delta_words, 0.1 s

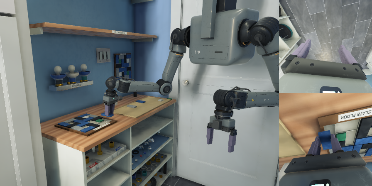R -202 407 1277, -13 99 8, -53 0 -85, 36. L 351 410 817, -4 99 -9, 57 -5 -82, 94. Base. Camera 465, 0 21 98, 100 0 0

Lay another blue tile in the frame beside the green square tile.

R left 5 down 4 near 18 tipaway 0 close 35 L right 0
